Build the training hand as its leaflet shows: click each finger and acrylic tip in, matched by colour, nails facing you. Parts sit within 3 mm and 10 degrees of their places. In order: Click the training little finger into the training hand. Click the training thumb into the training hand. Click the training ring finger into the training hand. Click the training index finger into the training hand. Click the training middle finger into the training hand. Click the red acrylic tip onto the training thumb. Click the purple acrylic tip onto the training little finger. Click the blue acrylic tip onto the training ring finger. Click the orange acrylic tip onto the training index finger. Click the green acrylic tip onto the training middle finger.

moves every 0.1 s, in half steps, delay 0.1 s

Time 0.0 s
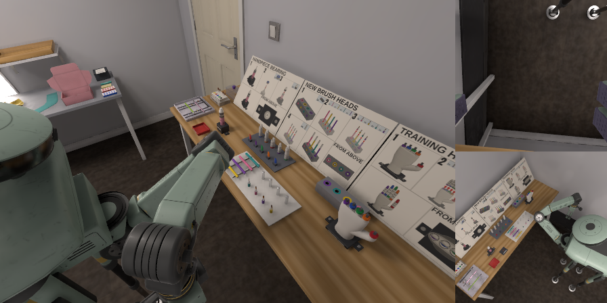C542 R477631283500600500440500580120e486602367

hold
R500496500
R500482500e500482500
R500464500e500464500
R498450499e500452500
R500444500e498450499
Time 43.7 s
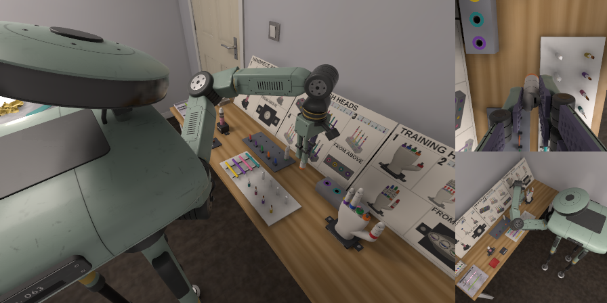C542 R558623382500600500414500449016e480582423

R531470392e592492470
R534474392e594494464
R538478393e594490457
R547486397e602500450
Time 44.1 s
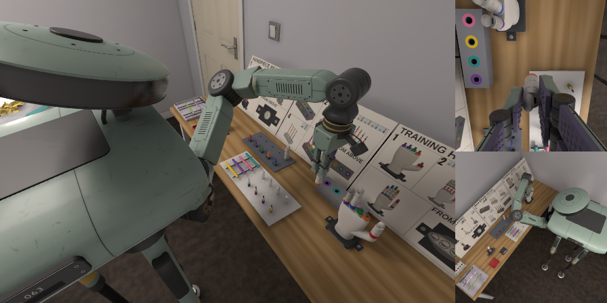C542 R564617359500600500414500449016e499580417

R555494406e596504445
R570508430e583506446
R580518456
R582524483
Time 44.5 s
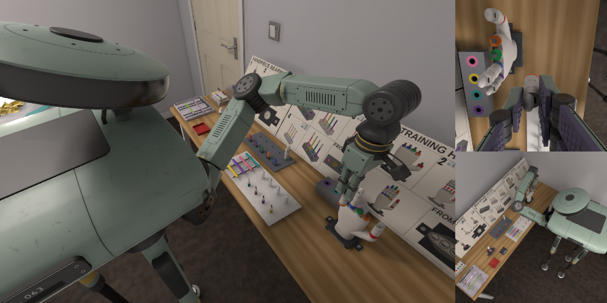C542 R575616340499600500414499449016e518580405

R571526500
R549520508
R534514509
R519508505
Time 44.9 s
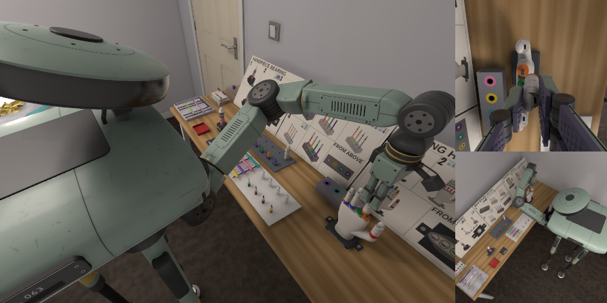C542 R589620338499600500414499449016e527583399

hold
hold
hold
hold
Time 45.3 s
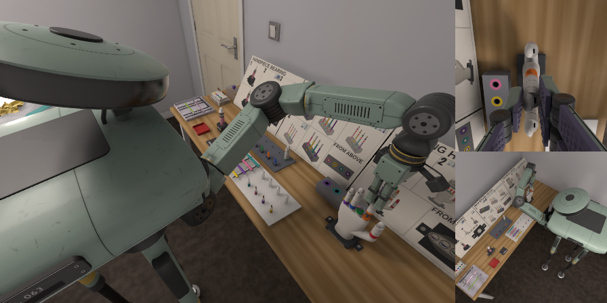C542 R592621338500600500414500449016e528583398

R500508500
R500516500500498500500
R502520501
R500518500
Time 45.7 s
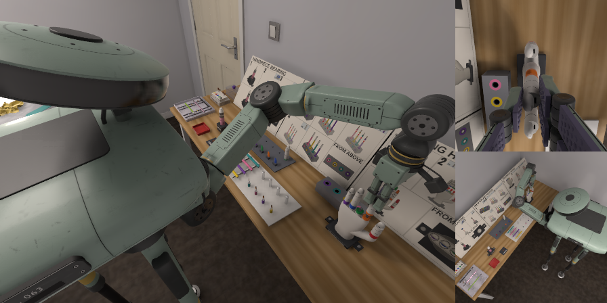C542 R592623338500600500414500449016e528584399

R500518500
R500518500
R500518500
R500516500
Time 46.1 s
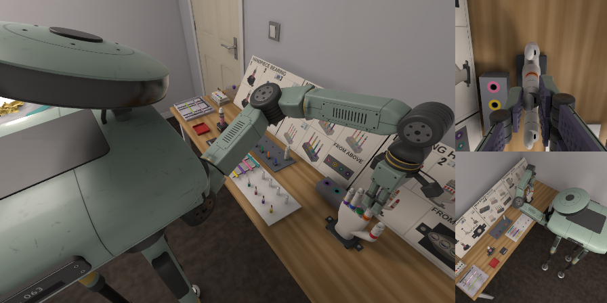C542 R592627338500600500414500449016e528585400

R500518500
R500520500
R502520501
R502518501
R502506501
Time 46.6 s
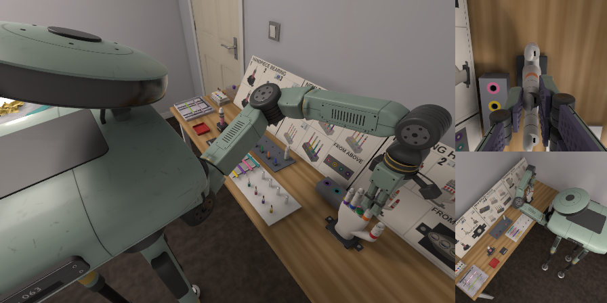C542 R592627338501600500414501449016e528586400

R502496501
R500494500
hold
hold
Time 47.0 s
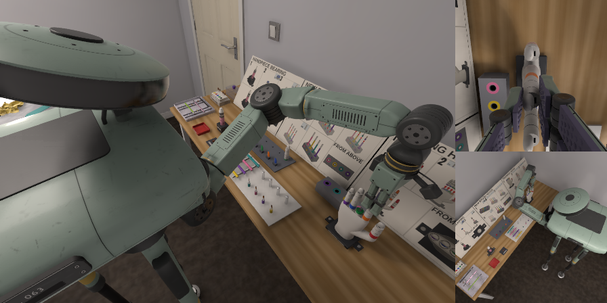C542 R592627338500600500414500449016e528586400

R500494500500500500514
hold
hold
hold
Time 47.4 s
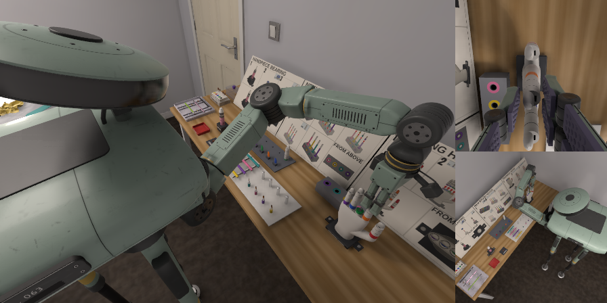C542 R592626338500600500414500449027e528585400

hold
hold
R500490500
R500474500
R499454502
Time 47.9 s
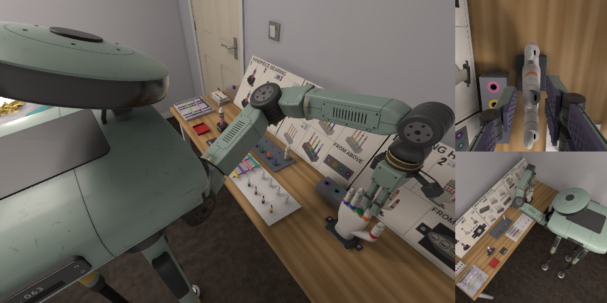C542 R592625338500600500414500449030e528585400

R499442504
R494446518
R486466537
R475488564
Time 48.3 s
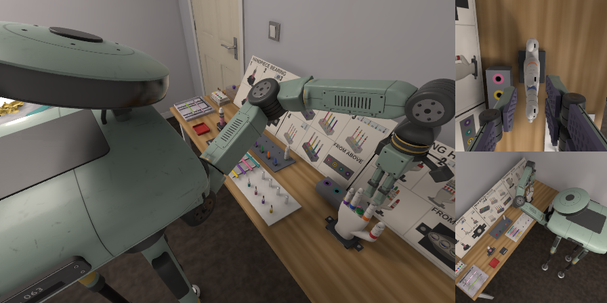C542 R591615341500600500414500449030e527581398

R469504585
R464518599
R461528602
R460534600502502501500
